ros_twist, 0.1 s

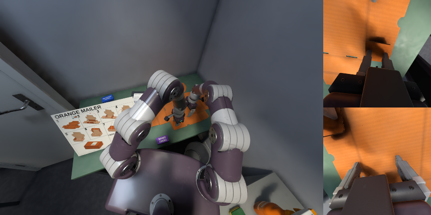R 527 -82 797, -9 15 -98, 86 51 0, 93. L 396 -16 811, 0 0 -100, -86 -51 0, 30. Base. Head 12 54. Camera 10 14 1518, 57 12 -81, 20 -98 0

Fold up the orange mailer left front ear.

right_twist: {linear: {x: 0.000, y: 0.000, z: 0.000}, angular: {x: 0.00, y: 0.00, z: 0.00}}
right_gripper: {position: 0.094}
left_twist: {linear: {x: 0.000, y: -0.001, z: -0.026}, angular: {x: 0.00, y: 0.00, z: 0.00}}
left_gripper: {position: 0.030}
cmd_vel: {linear: {x: 0.000, y: 0.000}, angular: {z: 0.00}}
head: {pan: 0.00, tilt: 0.00}
